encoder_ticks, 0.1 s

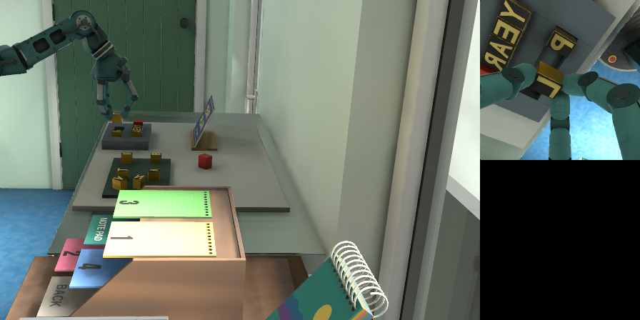R joints -54 3 112 -19 -79 -153, 326 277 90, 1 0 -100, -91 -41 -1, 19, tips 0 -32 152, 10 5 152, -9 5 153. Torso joints 845. Camera 1122 -1120 517, -28 90 -33, 95 31 5
1434,2084,3323,1828,1147,310,19,0,-32,152,10,5,152,-9,5,153,845

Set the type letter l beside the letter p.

1434,2075,3292,1827,1184,324,4,0,-18,147,2,1,148,-2,1,148,845
